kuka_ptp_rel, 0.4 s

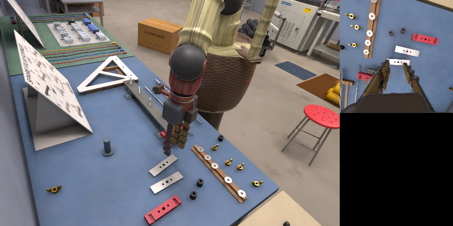R joints -48 36 25 78 0 41 -70, 469 485 115, 0 0 -100, 88 48 0, 42. Torso joints 314. Base. Camera 702 879 605, -36 -69 -63, -92 38 11

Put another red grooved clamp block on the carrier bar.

PTP_REL {A1 -1.04, A2 7.30, A3 -3.70, A4 -9.23, A5 -0.35, A6 5.89, A7 36.96}
